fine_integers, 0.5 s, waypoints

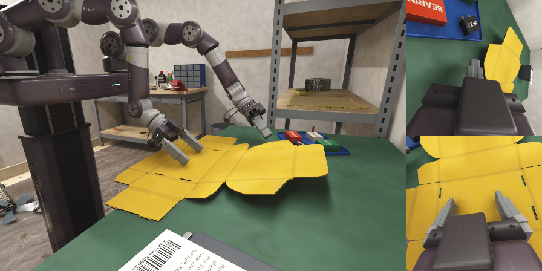R 488 24 881, 80 5 -60, 6 -100 0, 94. L 674 229 907, 67 -45 -59, 0 -80 60, 0. Base. Camera 796 -506 1126, -43 85 -29, 90 44 -2
48837,2389,88117,-27824,-898,-13984,9357,67415,22911,90743,23545,2962,9066,0,0,0,0

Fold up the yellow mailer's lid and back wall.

48799,2628,87470,-27935,-614,-14026,9357,67463,22879,90734,23543,2952,9072,10,-13,14,8
